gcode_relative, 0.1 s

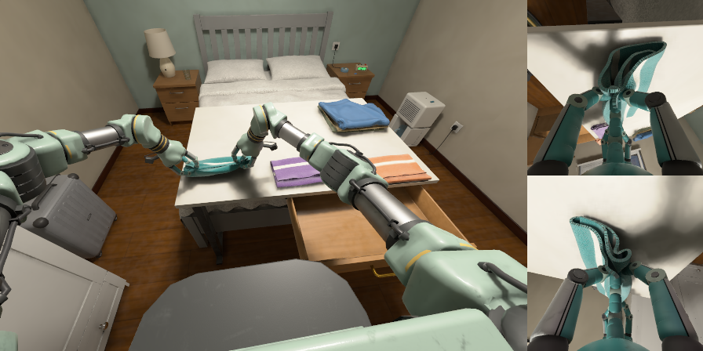R 667 0 896, 20 38 -91, -89 47 0, 5, tips 0 -8 146, 11 10 146, -7 5 146. L 661 186 894, 19 -38 -91, 88 47 -1, 6, tips 0 11 146, 8 -8 146, -9 -5 147. Base. Head -8 48. Camera 107 -10 1433, 66 -9 -75, -14 -99 0

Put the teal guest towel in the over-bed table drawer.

T1 G91 G1 X0.4 Y-1.0 Z12.9 A0.0 B0.0 C0.0 S30.3
T2 G91 G1 X1.0 Y-0.9 Z14.0 A0.0 B0.0 C0.0 S30.8
